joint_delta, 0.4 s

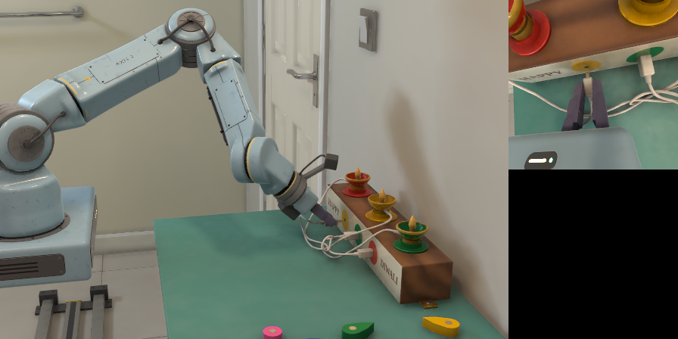R joints -28 65 -58 118 119 69 45, 636 -95 42, 74 1 -67, 1 -100 0, 12. Torso joints 524. Camera 277 -1261 533, 17 94 -31, 98 -18 -1

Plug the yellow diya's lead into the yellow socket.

R499500500491503488513488
